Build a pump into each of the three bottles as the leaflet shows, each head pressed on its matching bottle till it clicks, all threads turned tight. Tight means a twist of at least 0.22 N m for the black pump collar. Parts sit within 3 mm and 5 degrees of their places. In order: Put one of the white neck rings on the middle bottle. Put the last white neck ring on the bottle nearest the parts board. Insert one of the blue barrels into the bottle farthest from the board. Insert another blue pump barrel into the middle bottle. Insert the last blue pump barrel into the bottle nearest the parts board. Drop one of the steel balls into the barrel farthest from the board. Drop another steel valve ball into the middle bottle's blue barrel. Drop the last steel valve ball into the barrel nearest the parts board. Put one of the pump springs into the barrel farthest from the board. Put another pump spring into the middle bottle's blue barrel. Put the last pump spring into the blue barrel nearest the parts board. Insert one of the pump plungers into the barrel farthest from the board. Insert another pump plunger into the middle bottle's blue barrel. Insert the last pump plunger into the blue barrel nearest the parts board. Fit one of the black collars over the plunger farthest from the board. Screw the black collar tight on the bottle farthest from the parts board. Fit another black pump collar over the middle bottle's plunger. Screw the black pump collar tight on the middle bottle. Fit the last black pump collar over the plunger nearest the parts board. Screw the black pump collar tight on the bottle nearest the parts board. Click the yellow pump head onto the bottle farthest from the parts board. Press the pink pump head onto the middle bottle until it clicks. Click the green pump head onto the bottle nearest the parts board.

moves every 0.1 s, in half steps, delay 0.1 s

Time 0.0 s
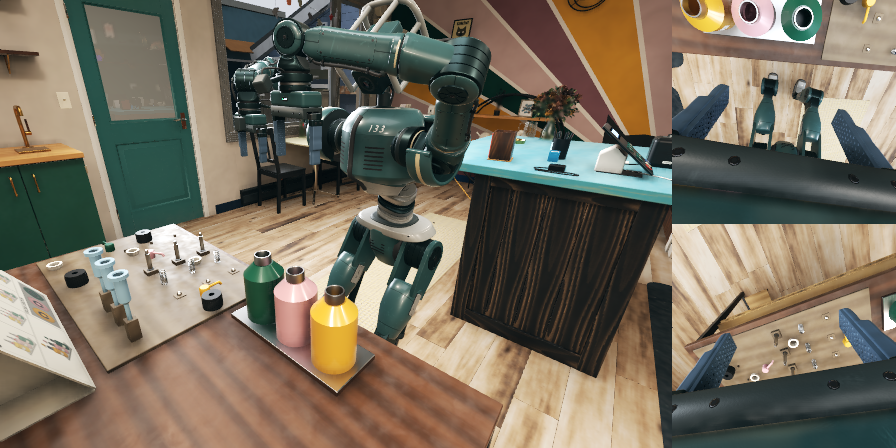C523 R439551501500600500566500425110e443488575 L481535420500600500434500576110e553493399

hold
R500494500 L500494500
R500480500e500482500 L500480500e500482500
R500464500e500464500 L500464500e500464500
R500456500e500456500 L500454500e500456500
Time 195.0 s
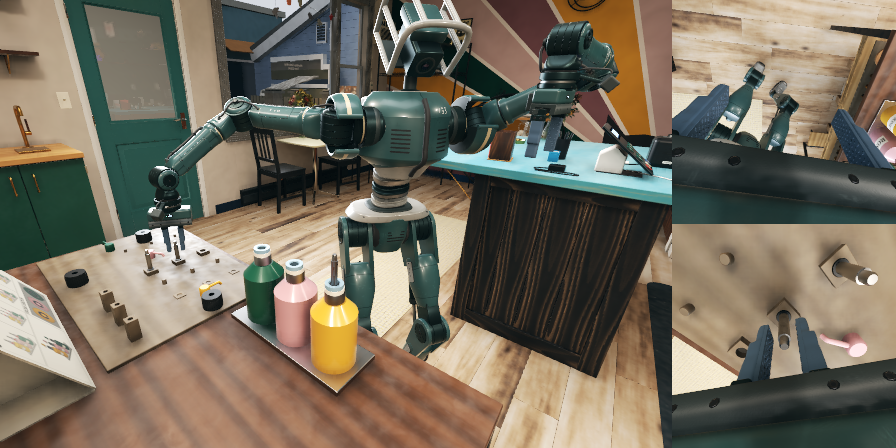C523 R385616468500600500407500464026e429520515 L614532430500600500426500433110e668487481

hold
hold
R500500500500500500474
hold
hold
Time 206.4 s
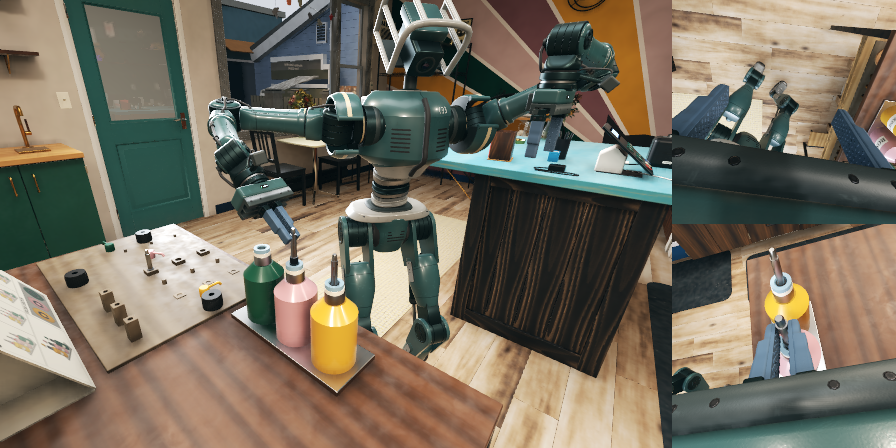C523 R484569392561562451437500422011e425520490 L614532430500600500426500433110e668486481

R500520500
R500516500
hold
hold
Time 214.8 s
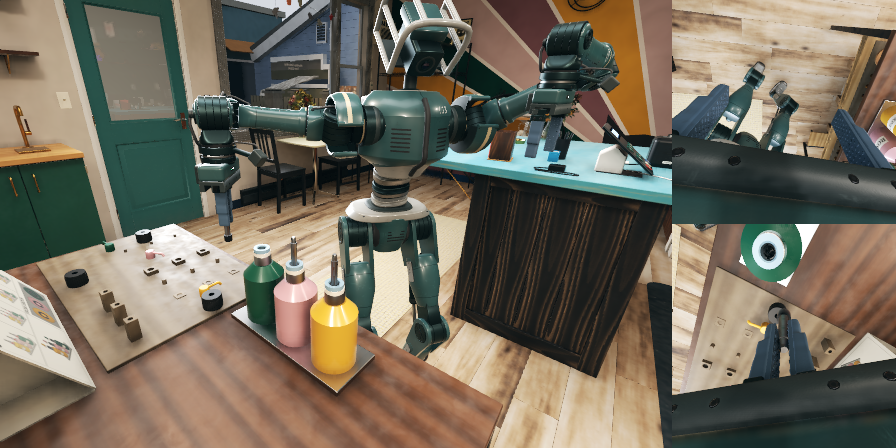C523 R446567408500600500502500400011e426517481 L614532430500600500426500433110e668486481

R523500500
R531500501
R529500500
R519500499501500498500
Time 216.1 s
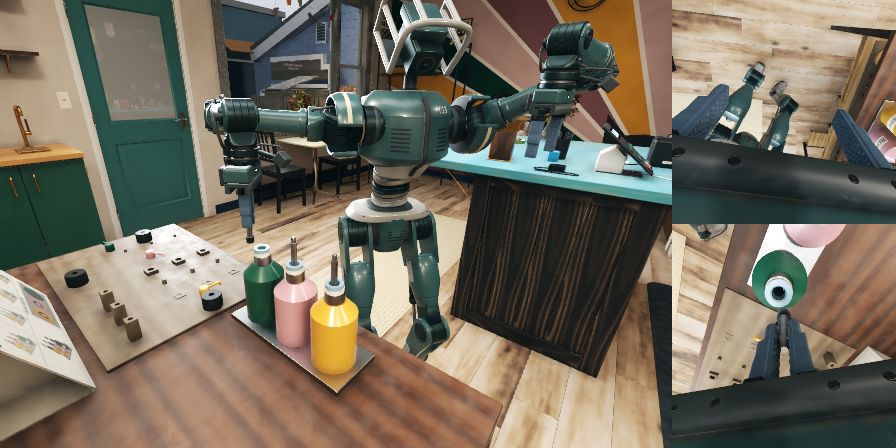C523 R459568409500600500502500400011e426519477 L614532430500600500426500433110e668486481

R523506500
R513508500
R504514501
R499520502
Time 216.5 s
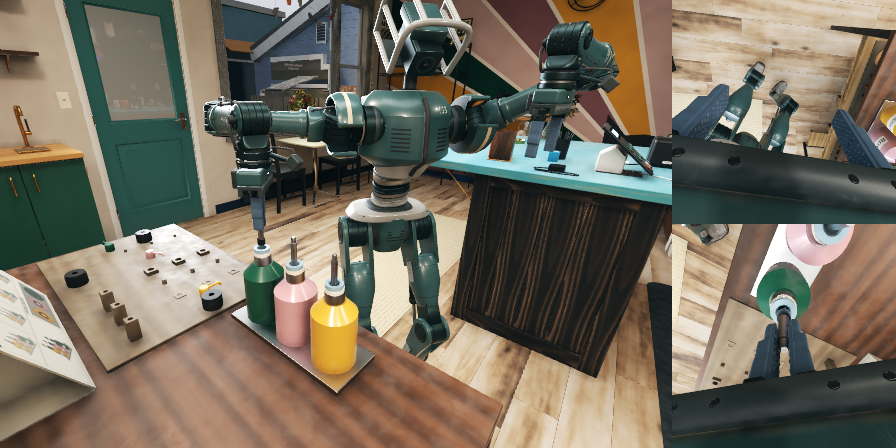C523 R464570409500600500502500400011e427520475 L614532430500600500426500433110e668486481

R498522501
R500518500
R500514500
R500508500
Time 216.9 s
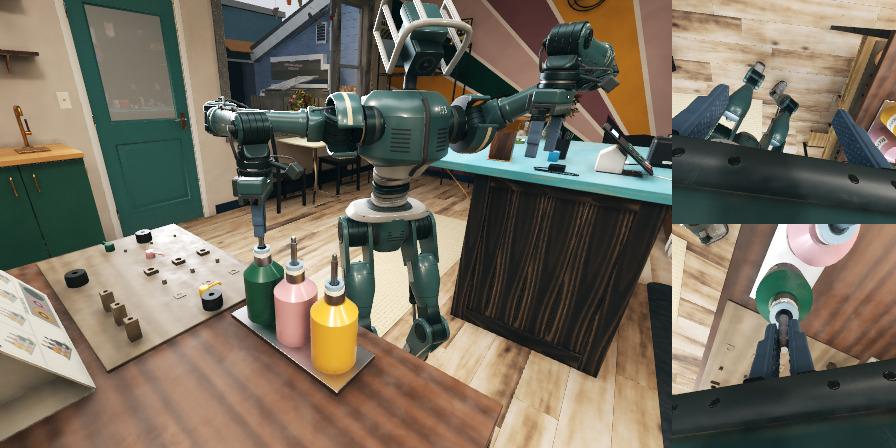C523 R464574409500600500502500400011e426520475 L614532430500600500426500433110e668486481

hold
hold
R500500500500500500540
R500500500500500500540
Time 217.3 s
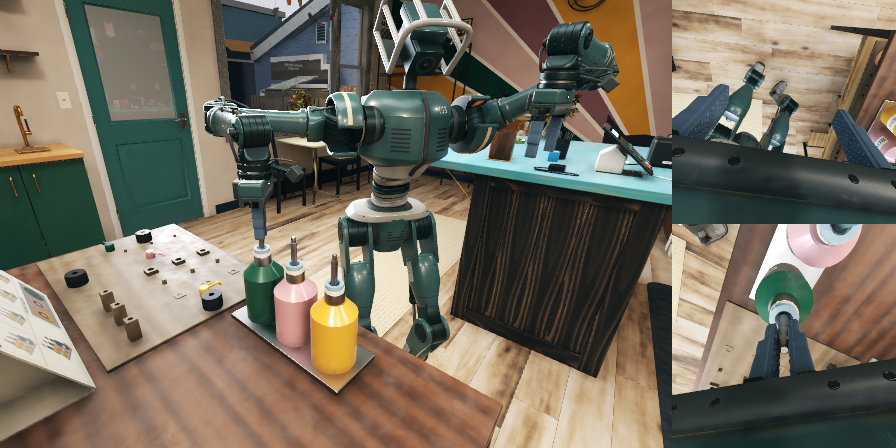C523 R464575409500600500502500400011e426520476 L614532430500600500426500433110e668486481

R500500500500500500540
R500500500500500500536
hold
hold
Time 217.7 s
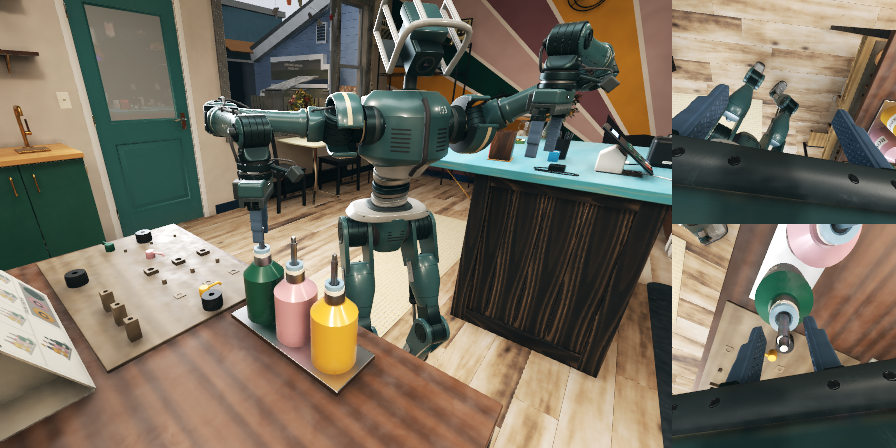C523 R464575409500600500502500400046e426520476 L614532430500600500426500433110e668486481

hold
hold
R500496500
R500472500
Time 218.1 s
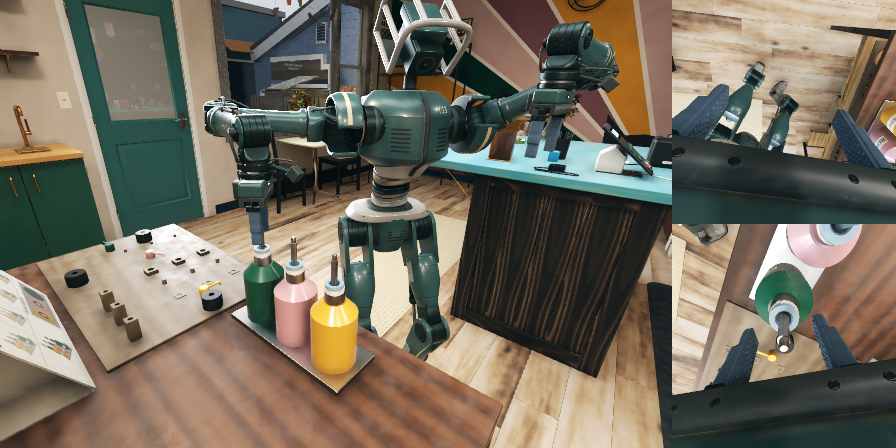C523 R464575409500600500502500400059e426520476 L614532430500600500426500433110e668486481

R498446499
R489442501500506500500
R476456505500512500500
R445500511500524500500
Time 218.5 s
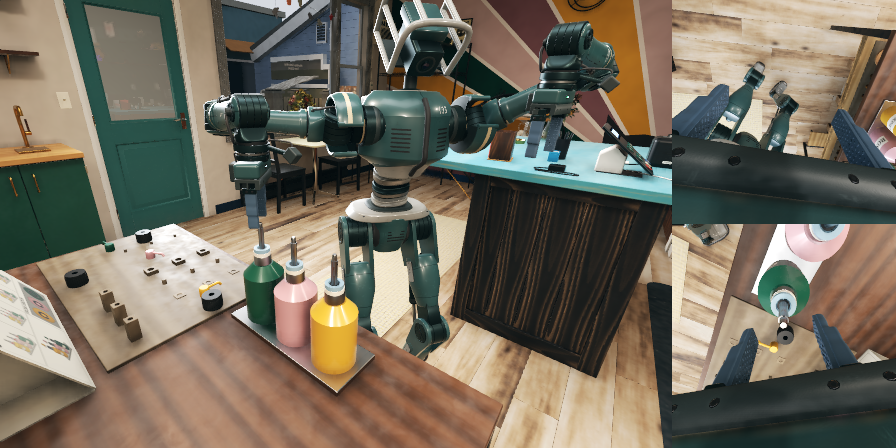C523 R462565409500600500499500400059e426520476 L614532430500600500426500433110e668486481

R420546516500532500500e493482552
R411578518500538500500
R414594516499540502500
R420604516499540502500
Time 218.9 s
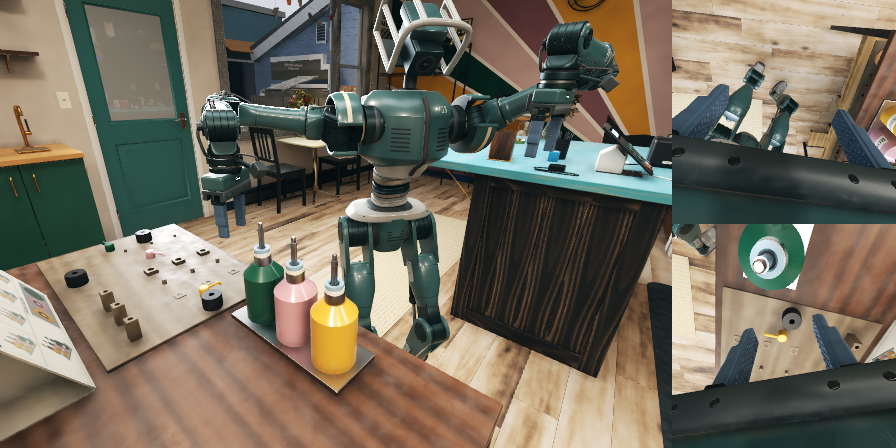C523 R446576412501600500475500403059e425516485 L614532430500600500426500433110e668486481

R429608515499540502500
R440610512499540502500
R456606508500536500500
R472586504498528499500
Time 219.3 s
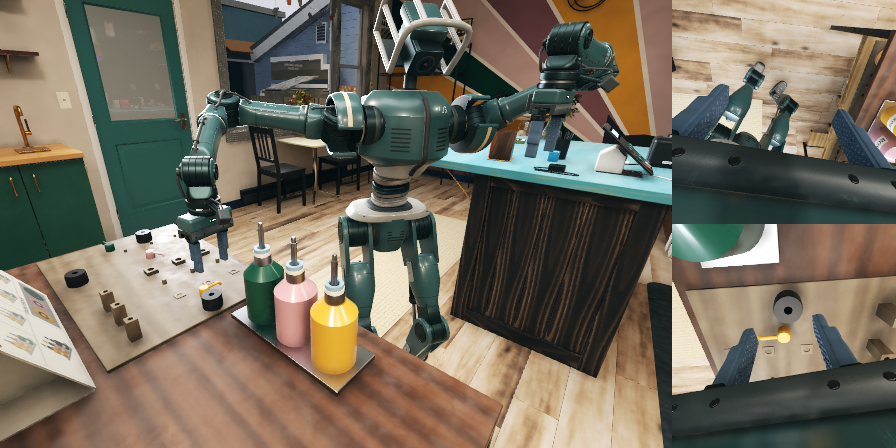C523 R432600416500600501447501415059e426515486 L614532430500600500426500433110e668486481

R487562502498520501500
R495532503
hold
R500500500500500500500
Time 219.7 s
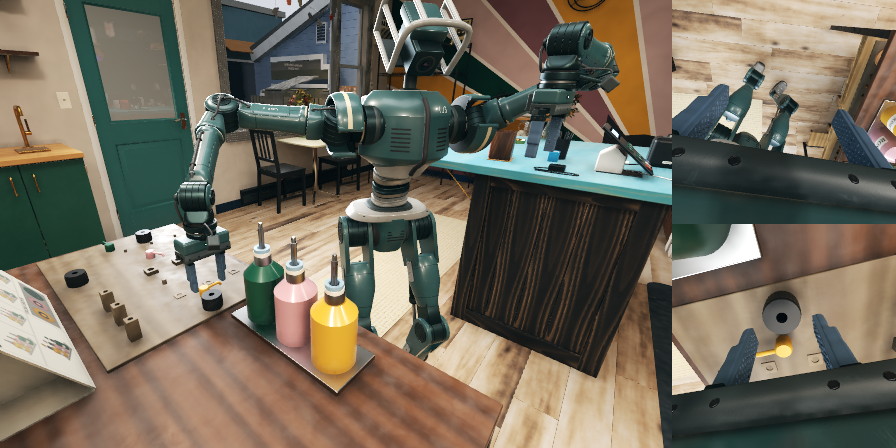C523 R429611416500600500437500422059e426517482 L614532430500600500426500433110e668486481

hold
R500502500
R504518499
R506534500
R504540501
R500538500
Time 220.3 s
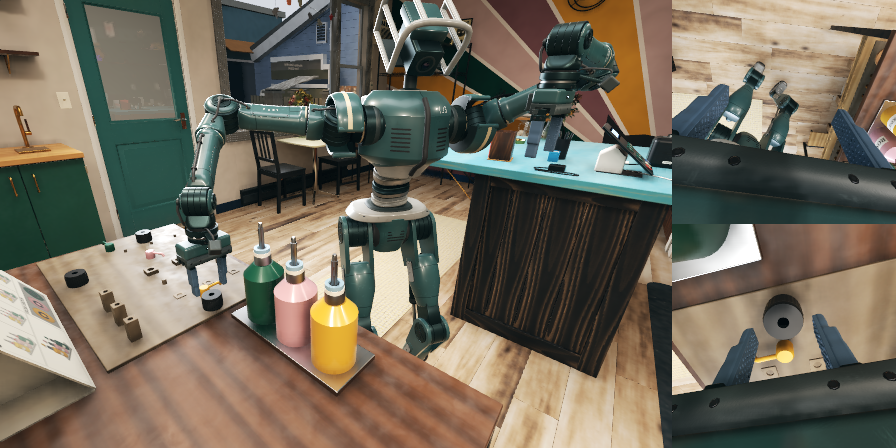C523 R430615416500600500437500422059e426518480 L614532430500600500426500433110e668486481

R500532500
R500526500
R498514499
hold
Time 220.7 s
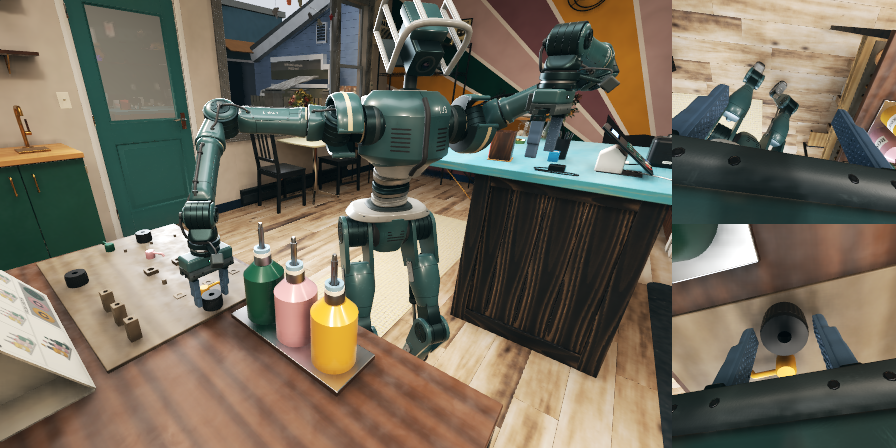C523 R430622416500600500437500422059e426520477 L614532430500600500426500433110e668486481

hold
R500500500500500500460
R500500500500500500460
R500500500500500500460
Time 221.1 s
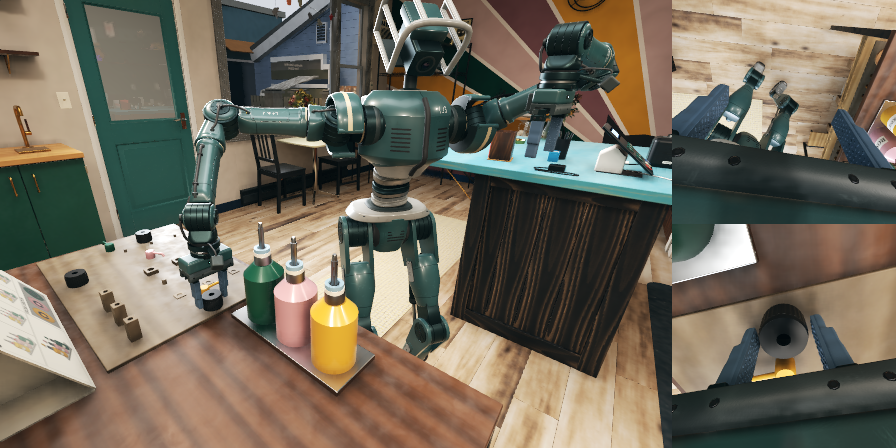C523 R430623416500600500437500422050e426521476 L614532430500600500426500433110e668486481

R500500500500500500460
R500496500500500500490
R499480502500494500490
R497456503500486500490
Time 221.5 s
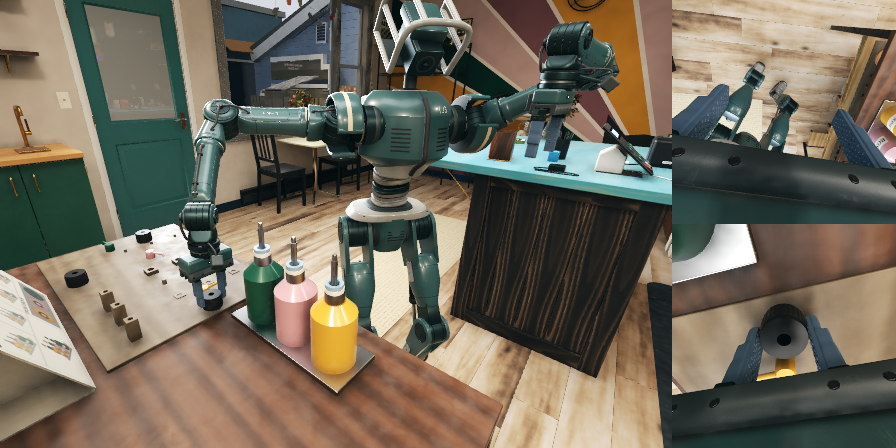C523 R430622416500600500438500422046e426521476 L614532430500600500426500433110e668486481

R493428508500464500500
R489404516502442501500e496470555
R491394516502432501500
R495392511500430500500
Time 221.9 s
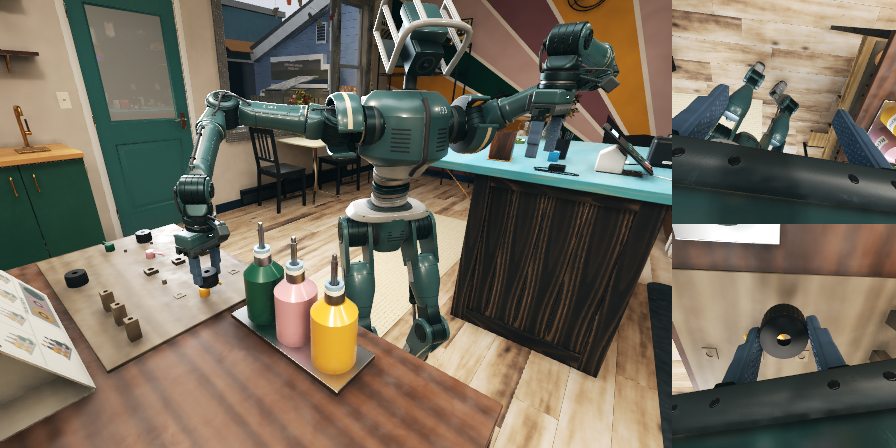C523 R428605418500600500465500406046e426515484 L614532430500600500426500433110e668486481

R499390504502428499500
R502390499502430499500
R506390493502428501500
R512392489500428500500e499506504
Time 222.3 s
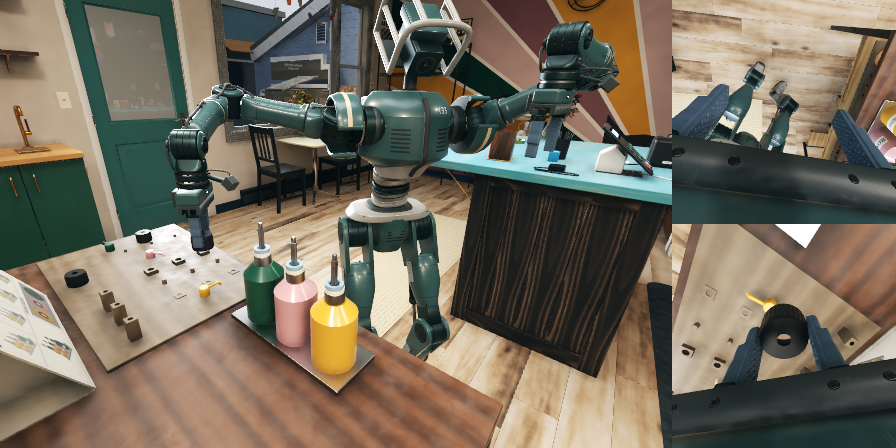C523 R427581419500600500518500402046e426511493 L614532430500600500426500433110e668486481

R518394482501428498500
R521394477502428499500
R525398472502430501500
R528406469500434500500
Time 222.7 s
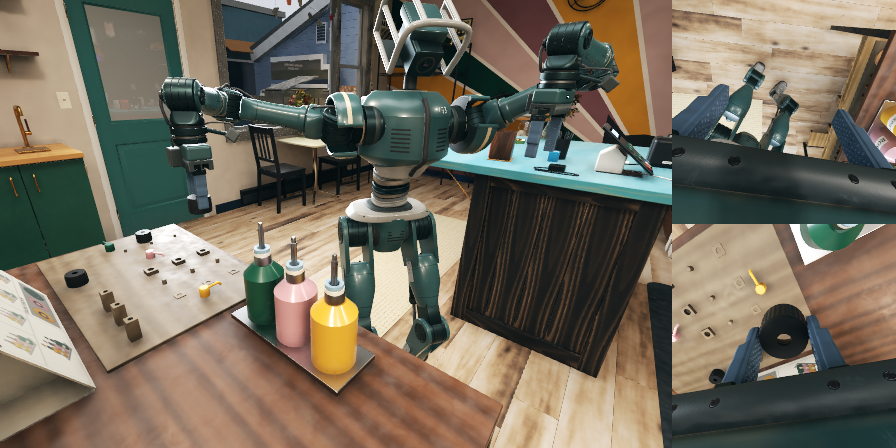C523 R431557415500600500566500425046e426512492 L614532430500600500426500433110e668486481

R524434474500450500500
R518462482500468500500
R515474486500478500500
R513474485500480500500
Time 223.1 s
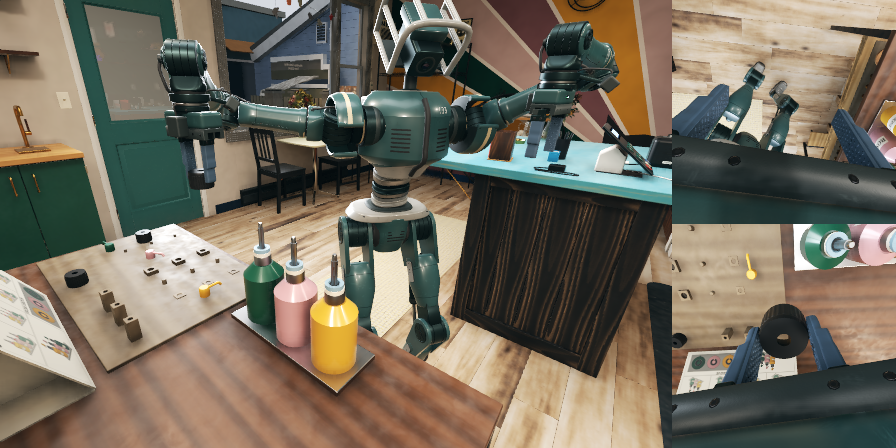C523 R435544411500600500587500451046e426516482 L614532430500600500426500433110e668486481

R513472485502480501500e507500471
R513472485502480501500e507484475
R517472486500478500500e508474481
R519470485498478501500e508468486
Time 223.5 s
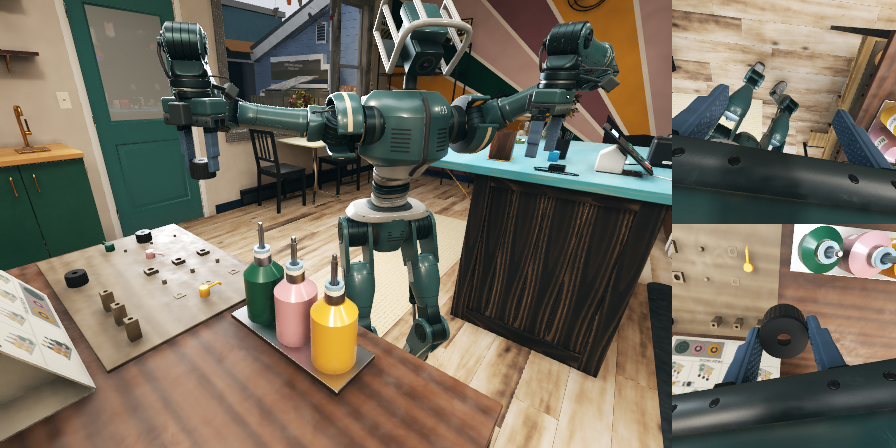C523 R438538408500600501593500464046e427516475 L614532430500600500426500433110e668486481

R522470483499476502500e510464488
R523472480500476500500e513458485
R523472480500476500500e515448490
R522472481498476499500e518442497
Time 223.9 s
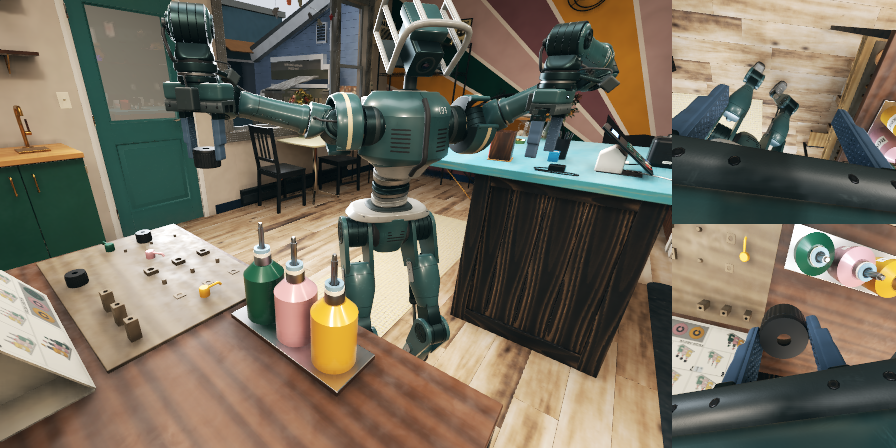C523 R442533404500600501598500481046e429508472 L614532430500600500426500433110e668486481

R527468479498472499500e523438494
R548454466500454500500e544410484
R568442453500436500500e562400466
R586444448500428500500
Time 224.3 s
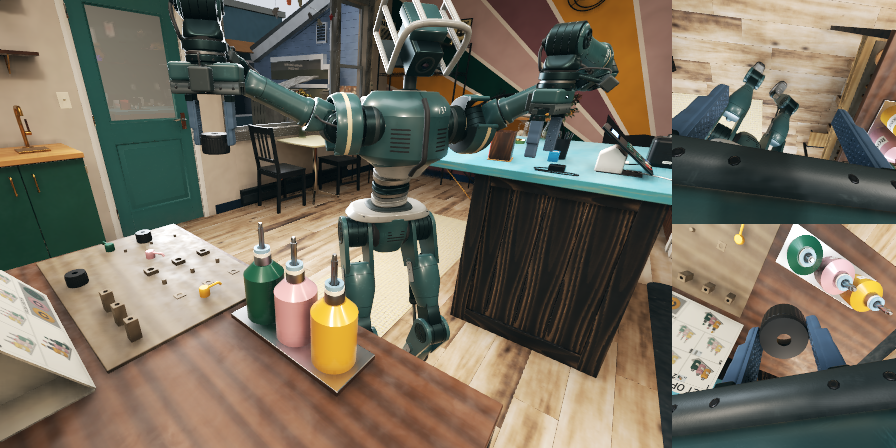C523 R449524399500600501600500510046e435492470 L614532430500600500426500433110e668486481

R592456448500428500500
R596472451500428500500
R600486457501428498500
R604504464501428498500
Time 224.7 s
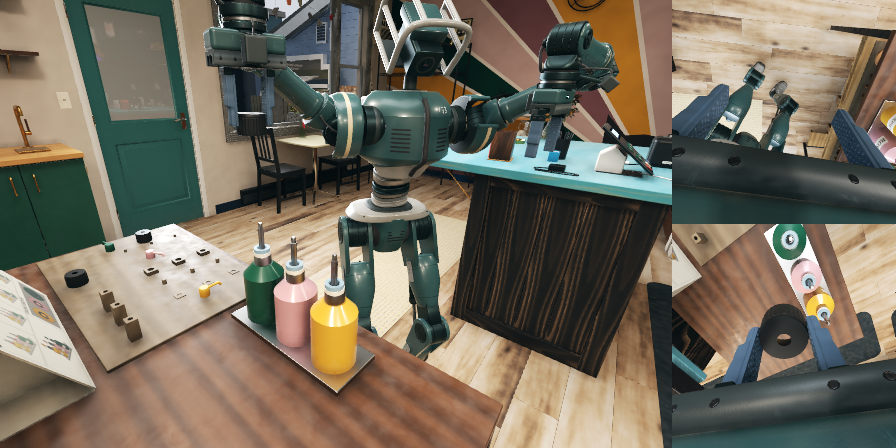C523 R468515388499600501581500559046e449479458 L614532430500600500426500433110e668486481

R603522468498430499500
R597542474498430499500
R589560482501428498500
R579576488501428498500
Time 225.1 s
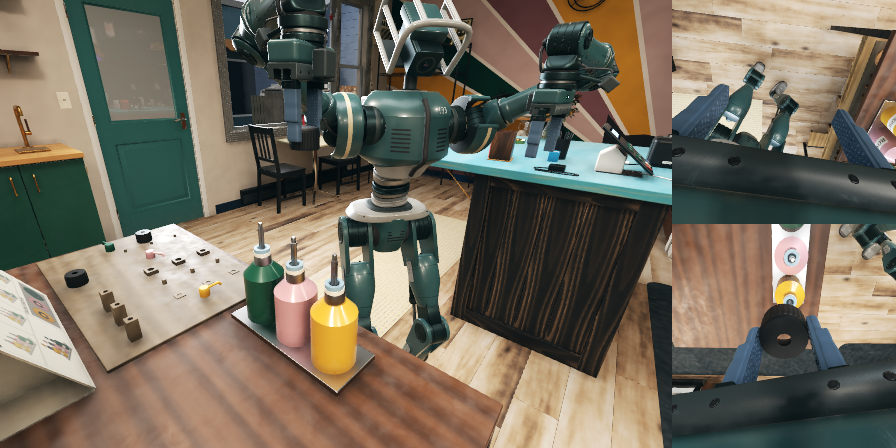C523 R490521381499600500539500592046e459477448 L614532430500600500426500433110e668486481

R567586491501430498500
R556594495498430499500
R546598499498430499500
R534598499500434500500
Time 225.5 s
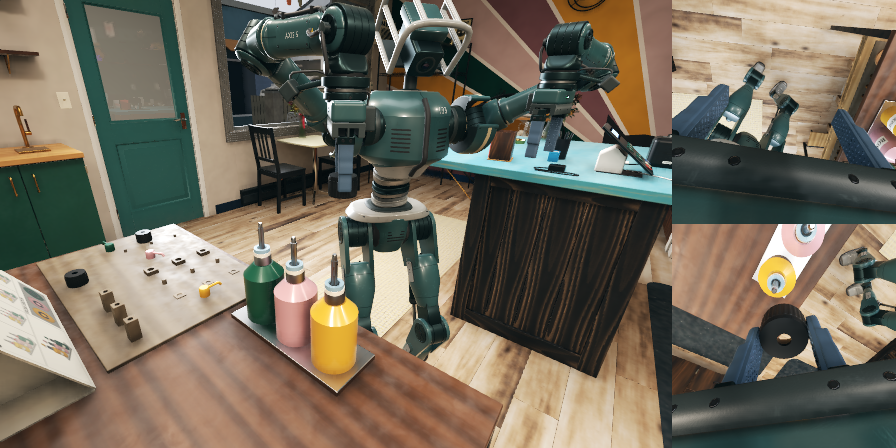C523 R504540379500600500487500599046e462482440 L614532430500600500426500433110e668486481

R525592499500440500500
R517570499501454498500
R508546500501468498500
R502522501
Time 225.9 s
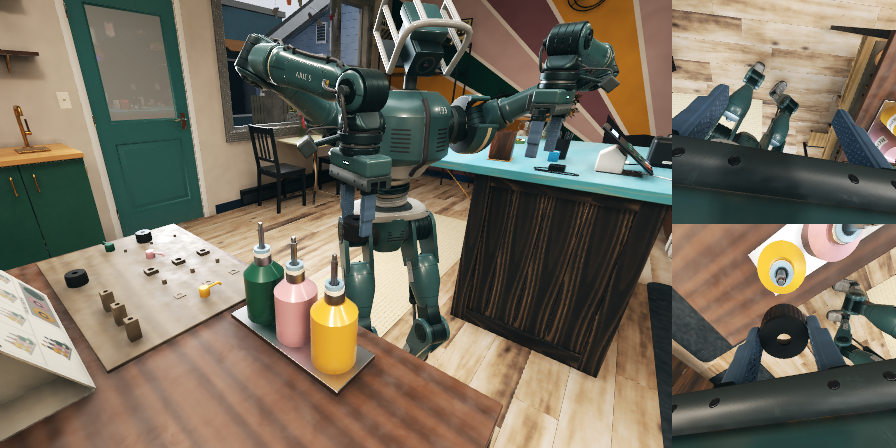C523 R509557378500600501449499586046e463489435 L614532430500600500426500433110e668486481

R500506500498496499500
hold
hold
R483502495
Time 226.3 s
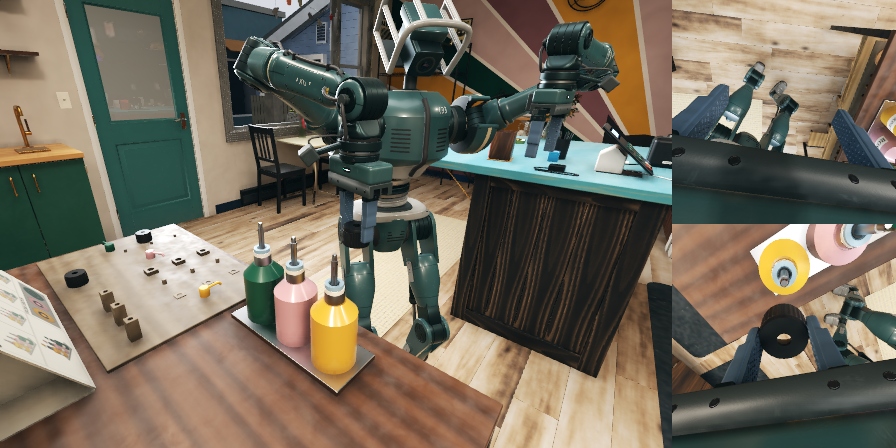C523 R509559378500600500445500584046e463490434 L614532430500600500426500433110e668486481

R468504488
R462506487
R466506488
R474506490
